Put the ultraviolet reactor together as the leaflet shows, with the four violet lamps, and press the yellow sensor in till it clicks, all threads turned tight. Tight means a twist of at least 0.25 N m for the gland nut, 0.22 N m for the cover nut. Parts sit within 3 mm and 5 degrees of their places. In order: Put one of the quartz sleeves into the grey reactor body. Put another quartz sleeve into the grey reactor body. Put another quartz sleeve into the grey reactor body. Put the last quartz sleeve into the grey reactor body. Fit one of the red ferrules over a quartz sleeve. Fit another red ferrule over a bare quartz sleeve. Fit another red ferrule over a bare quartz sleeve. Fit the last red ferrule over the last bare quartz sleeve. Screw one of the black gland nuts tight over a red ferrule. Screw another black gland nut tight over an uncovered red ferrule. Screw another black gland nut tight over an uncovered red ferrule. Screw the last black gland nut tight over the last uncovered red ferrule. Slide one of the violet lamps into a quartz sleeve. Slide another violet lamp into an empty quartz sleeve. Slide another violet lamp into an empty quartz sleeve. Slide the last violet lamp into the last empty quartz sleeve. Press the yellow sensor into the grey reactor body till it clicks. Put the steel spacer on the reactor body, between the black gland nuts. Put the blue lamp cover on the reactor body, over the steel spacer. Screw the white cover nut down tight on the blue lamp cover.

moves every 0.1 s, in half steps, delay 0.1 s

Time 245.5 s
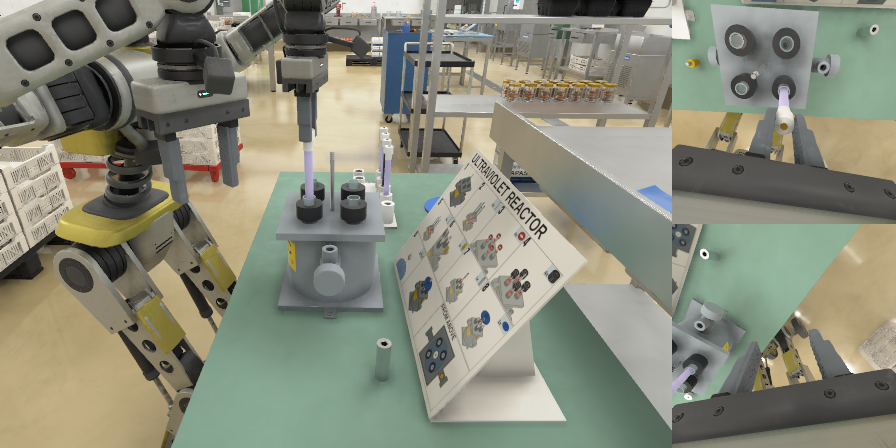C527 R461551370500600500433500426058e402525339 L488552430500600500480500402021e489497502

L500582500e512528495
L500560500
L500530500
L500510500
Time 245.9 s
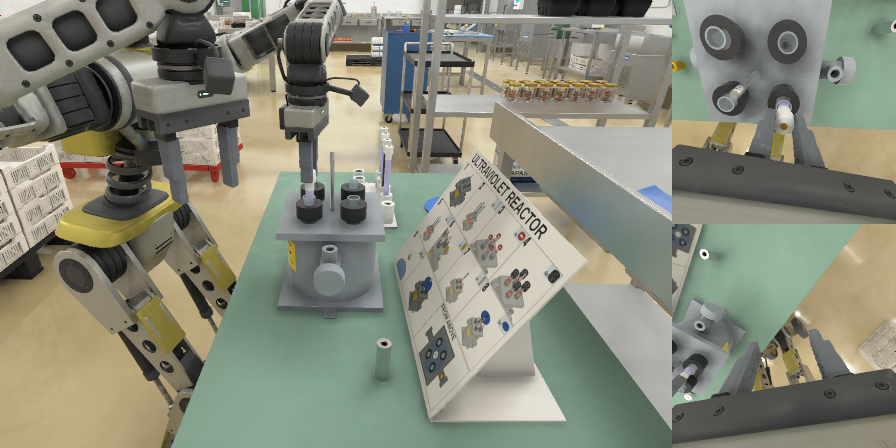C527 R461551370500600500433500426058e402525339 L488571430500600500480500402021e492504501

hold
hold
L498504501
L498510501
L498514501
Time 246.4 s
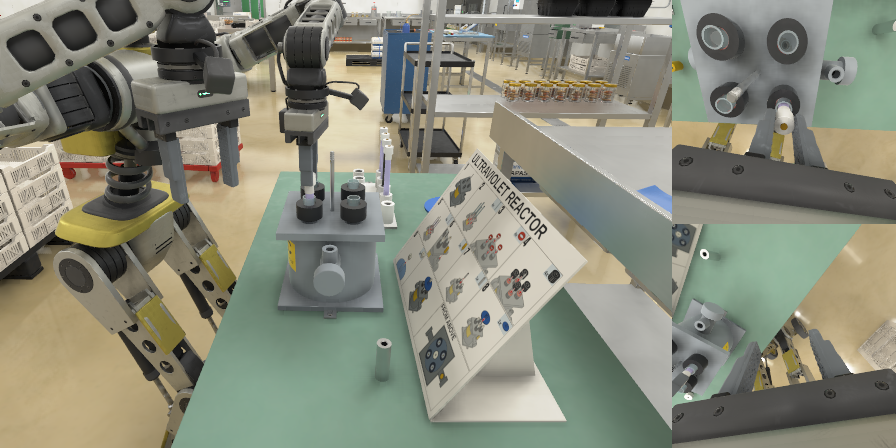C527 R461551370500600500433500426058e402525339 L488572430500600500480500402021e492505501

L500516500
L500520500
L500522500
L500516500
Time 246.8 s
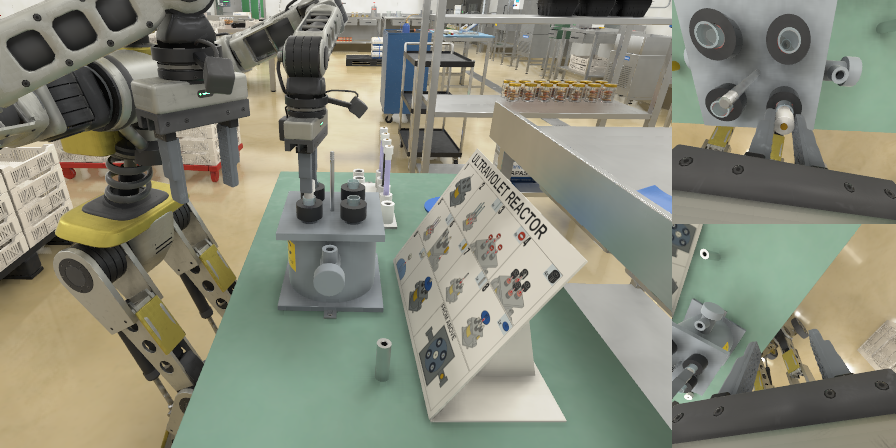C527 R461551370500600500433500426058e402525339 L488576430500600500481500402021e493506500

hold
hold
hold
L500498500500500500521
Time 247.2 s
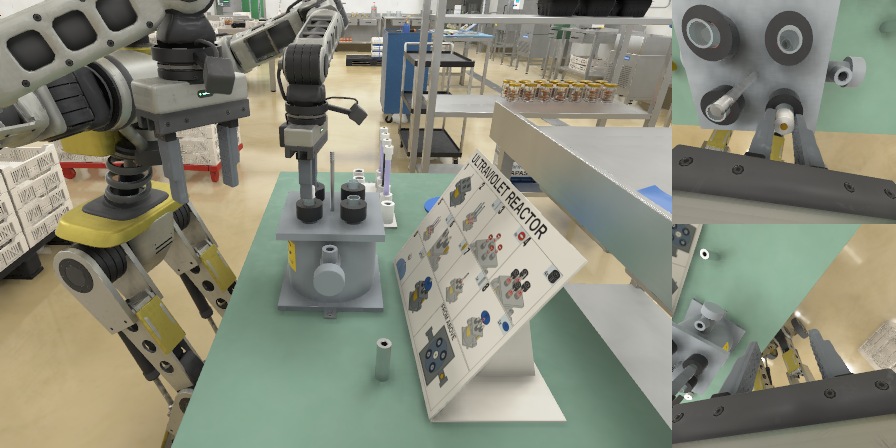C527 R461551370500600500433500426058e402525339 L488578430500600500480500402021e493507500

hold
L500500500
hold
L500490500
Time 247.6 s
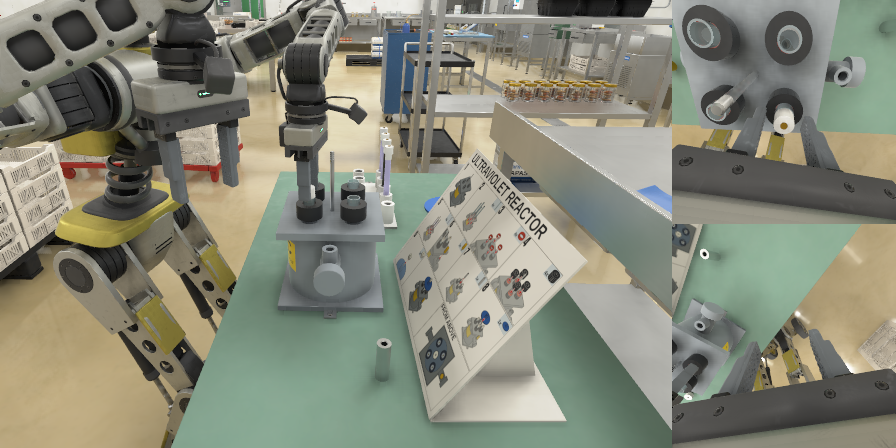C527 R461551370500600500433500426058e402525339 L487577430500600500480500402042e493507500

L500470500
L499460510
L496470528
L492482554
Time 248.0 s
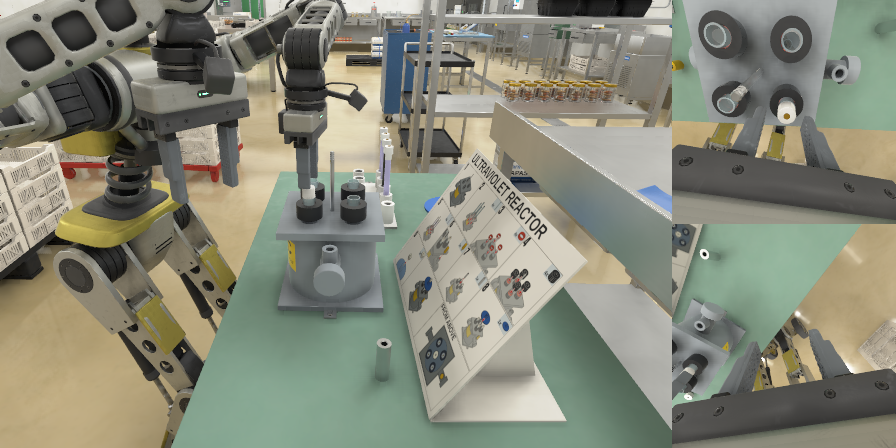C527 R461551370500600500433500426058e402525339 L487571432500600500481500402042e493505502

L490490583e504480578
L496498603e502486599
L509502609e499498608
L528504610e494508613
